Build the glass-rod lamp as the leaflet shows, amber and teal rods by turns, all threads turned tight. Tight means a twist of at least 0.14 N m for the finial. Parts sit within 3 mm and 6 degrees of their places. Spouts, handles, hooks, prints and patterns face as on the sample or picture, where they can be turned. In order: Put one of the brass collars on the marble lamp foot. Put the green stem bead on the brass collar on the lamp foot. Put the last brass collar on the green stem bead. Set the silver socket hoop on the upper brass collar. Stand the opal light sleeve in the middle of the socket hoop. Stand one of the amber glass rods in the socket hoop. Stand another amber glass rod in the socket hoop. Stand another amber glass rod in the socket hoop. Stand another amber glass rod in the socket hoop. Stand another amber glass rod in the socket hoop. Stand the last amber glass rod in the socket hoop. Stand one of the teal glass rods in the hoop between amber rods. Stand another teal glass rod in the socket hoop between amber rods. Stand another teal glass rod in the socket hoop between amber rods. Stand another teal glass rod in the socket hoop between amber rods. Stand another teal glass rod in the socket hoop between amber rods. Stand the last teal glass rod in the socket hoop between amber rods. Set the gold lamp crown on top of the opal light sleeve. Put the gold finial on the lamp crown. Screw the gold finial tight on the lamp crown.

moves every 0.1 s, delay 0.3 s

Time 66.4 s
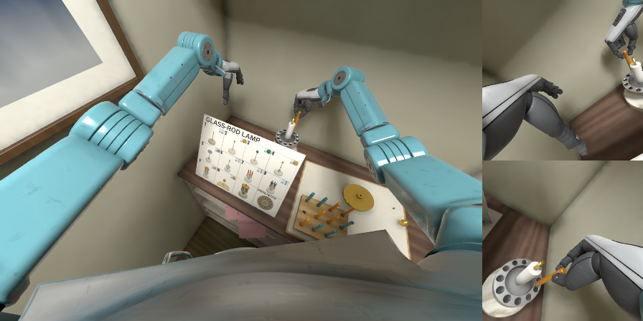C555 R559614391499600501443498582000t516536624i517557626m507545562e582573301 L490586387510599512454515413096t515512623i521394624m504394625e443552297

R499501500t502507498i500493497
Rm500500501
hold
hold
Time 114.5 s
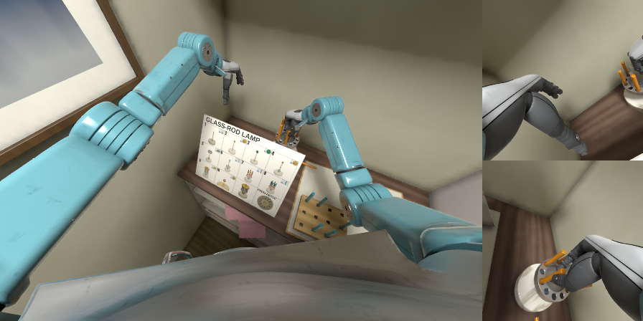C555 R549624371500600501468499595001t516535624i516557625m507545563e574596282 L490586387510599512454515413096t515512623i521394624m504394625e443552297

hold
Rt500499500
R500499500t500498500i500502500
R500492500t500497500i500503500
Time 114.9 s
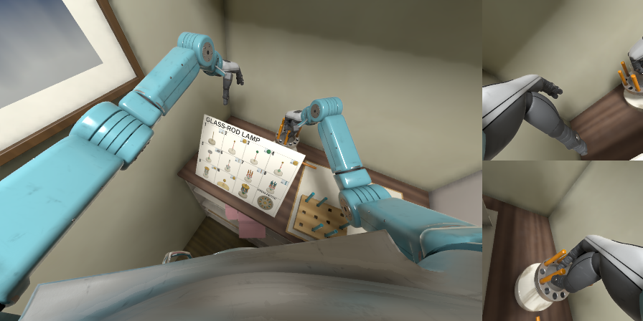C555 R549624371500600501470499596005t515532624i516558625m507545563e574597282 L490586387510599512454515413096t515512623i521394624m504394625e443552297

R500484500t500498500i500504500m500499503
R503480499499502501500i499504500m500498504
R506480497498504504500m500499507
R512481494498507507500m500500506
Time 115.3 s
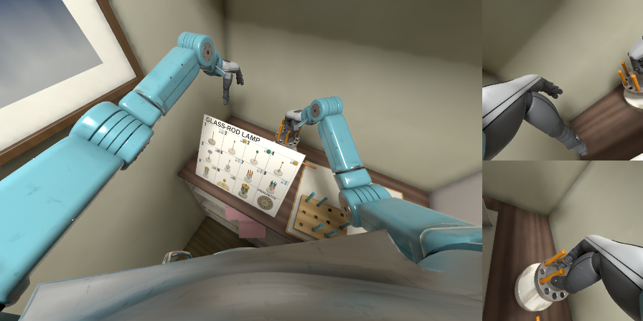C555 R549622371500600501470499595008t515530624i516561625m507545563e574596283 L490586387510599512454515413096t515512623i521394624m504394625e443552297

R517483492498510510500i500501500
R521489491498512512500
R522496490498513512500m499500502
R524505490498513512500t500499500
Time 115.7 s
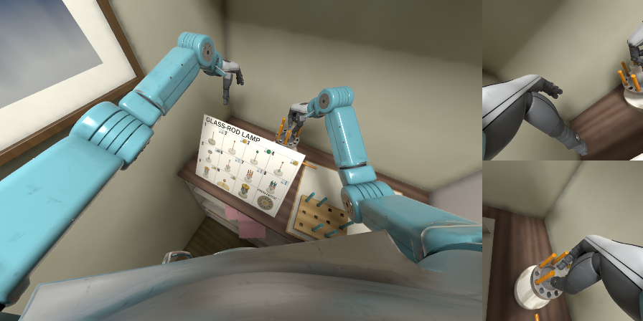C555 R552613370492600499478499598009t515530624i515564625m507544570e576595283 L490586387510599512454515413096t515512623i521394624m504394625e443552297

R526513491499512513500m500500502
R527521491500512513500m500500502
R528527490500513512500
R528533490501513512500e496513475
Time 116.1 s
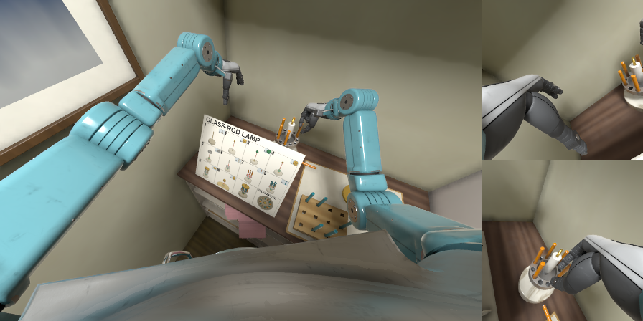C555 R561613365474596500497500600010t515529624i515565625m506544572e579599276 L490586387510599512454515413096t515512623i521394624m504394625e443552297

R528537491502512512500
R527541491502512512500
R526542492503513512500
R524543492504513511500
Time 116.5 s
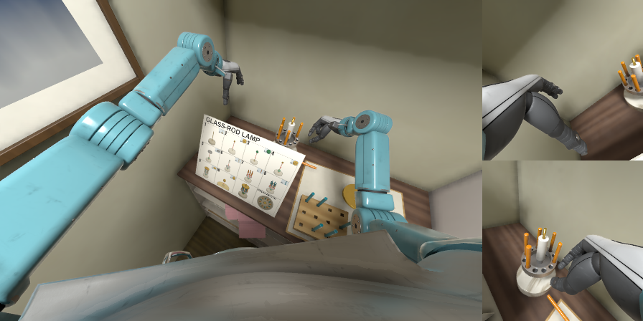C555 R573625362456590507516500599010t515529624i515565625m506543574e579604265 L490586387510599512454515413096t515512623i521394624m504394625e443552297

R523544493504513511500
R521544494504512511500
R518542495505512510500
R512534496504509507500
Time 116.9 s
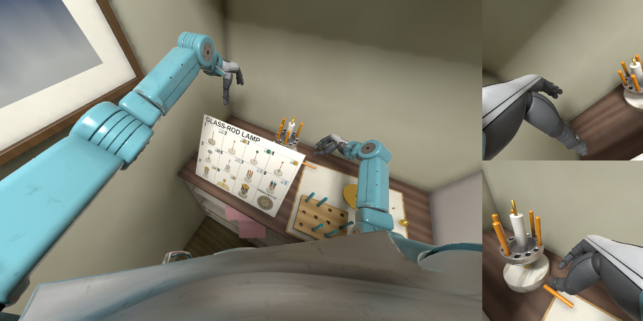C555 R584643359443580521534500594010t515529624i515565625m506543574e577607259 L490586387510599512454515413096t515512623i521394624m504394625e443552297

R507524498502505504500
R503512500
R501504500500501500500
hold
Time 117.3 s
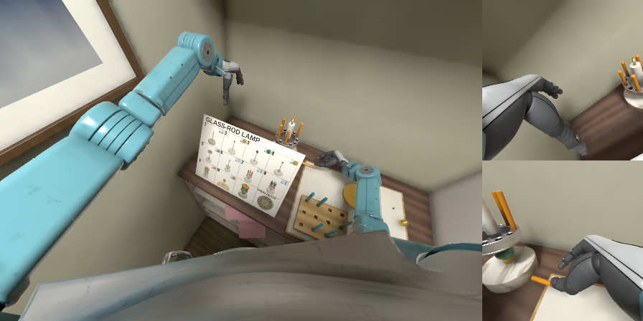C555 R590659357437570534548500588010t515529624i515565625m506543574e576607260 L490586387510599512454515413096t515512623i521394624m504394625e443552297

hold
R500504500
R499510500
R500514501
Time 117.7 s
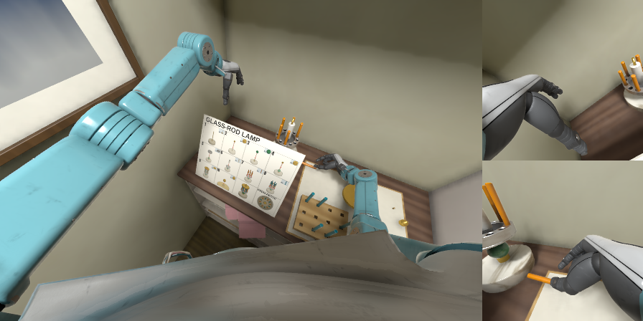C555 R591661357437569535549500587010t515529624i515565625m506543574e576606260 L490586387510599512454515413096t515512623i521394624m504394625e443552297

R500515501
R500513500
R500510500
R500508500
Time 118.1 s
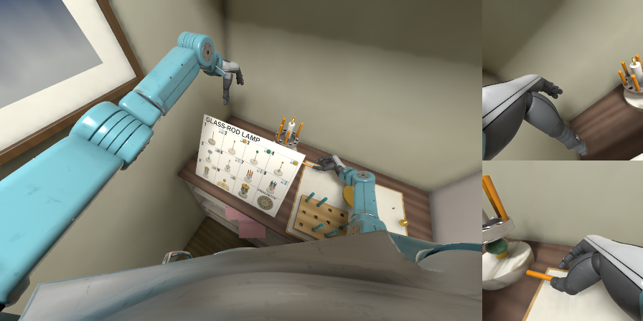C555 R590665357437569535549500587010t515529624i515565625m506543574e576605263 L490586387510599512454515413096t515512623i521394624m504394625e443552297

R500507500
hold
hold
Rt499504499i500496499m500500499
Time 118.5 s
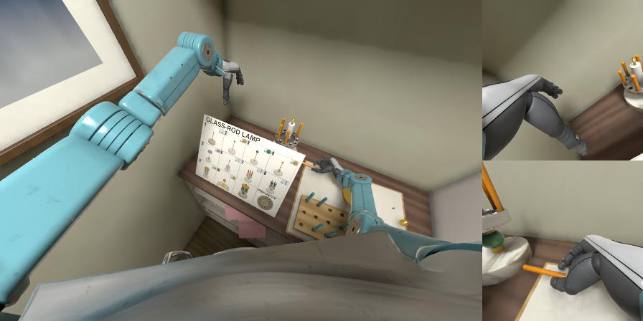C555 R590669357437569535549500587011t515529624i515565625m506543574e577604265 L490586387510599512454515413096t515512623i521394624m504394625e443552297

Rt500508498i501492498m500500497
Rt500510498i501491498
Rm500500497
Rt499506499i500496499m500500497
Rt499506499i500496499m500500497
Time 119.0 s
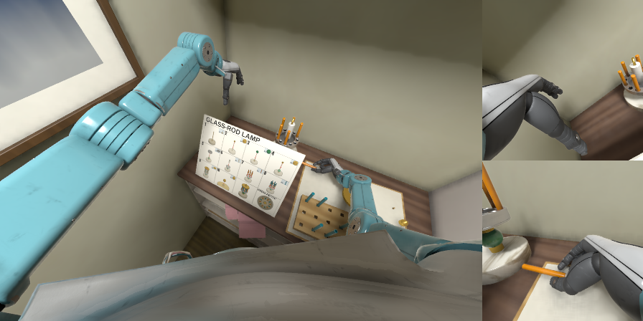C555 R590670357437569535549500587005t516532623i516559624m506543572e577604266 L490586387510599512454515413096t515512623i521394624m504394625e443552297

Ri501495499m500500497
Rt499507498m500500497
R500499500i501494498m500500497
R500494501500500499500t499507498m500500497
R499491501499499498500t499505499i500495499m500500497
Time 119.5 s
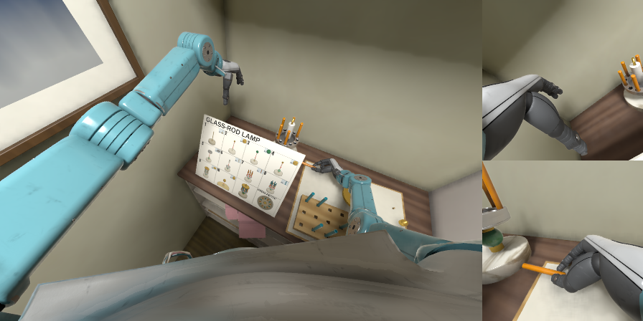C555 R590670357437569535549500587000t517535623i516557624m506544568e577604265 L490586387510599512454515413096t515512623i521394624m504394625e443552297

R499491501498497496500t500502500i500499500m500501498
R499491501497495493500t501501500m500501500
R499489502496494491500t501503500m500500502
R499488502495492489500i500498499
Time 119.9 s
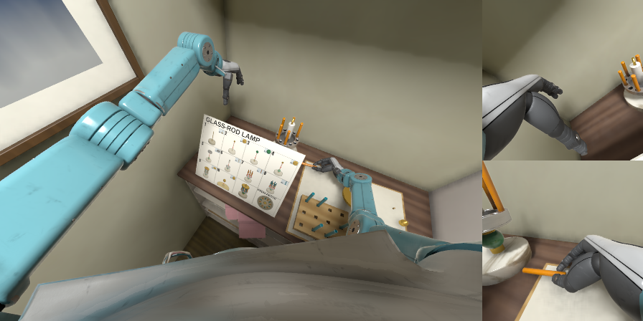C555 R590667357438571533548500588000t515535623i516557624m506544564e577605263 L490586387510599512454515413096t515512623i521394624m504394625e443552297

R499487502495490488500m500500502
R498486503495490488500i500497499
R497486503496490488500m500500501
R497487503496489488500
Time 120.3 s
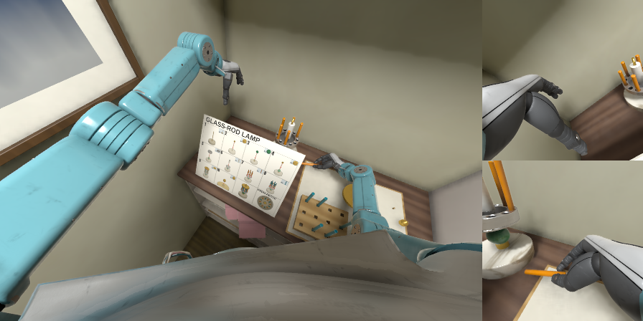C555 R590663358446581522538500592001t516535624i516558625m506544565e579605262 L490586387510599512454515413096t515512623i521394624m504394625e443552297

R497487503497489488500
R497487503498489488500
R497487503498488488500
R497487503498488488500
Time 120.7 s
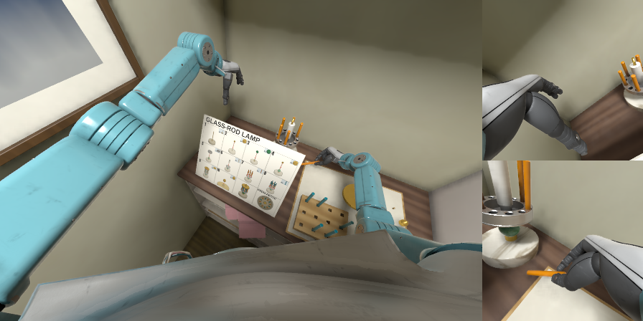C555 R589658359460591509523500597001t516535624i516558624m507544566e581604263 L490586387510599512454515413096t515512623i521394624m504394625e443552297

R497487503499488488500
R497487503500488489500e502497505
R496487503500488489500
R496487502500488489500
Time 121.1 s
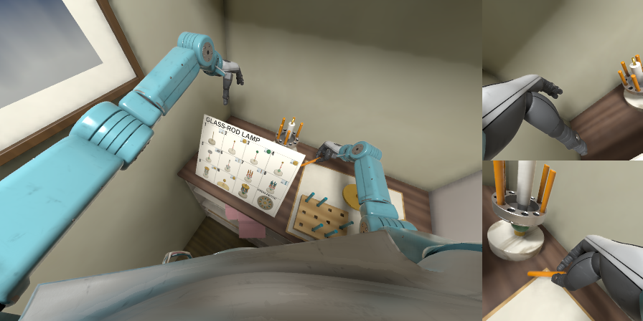C555 R589652359477597501506500600001t516535624i516558624m507544566e584602265 L490586387510599512454515413096t515512623i521394624m504394625e443552297

R497487502501488489500
R497487502502488489500t501503499
R496487502502487489500
R497486502503487490500
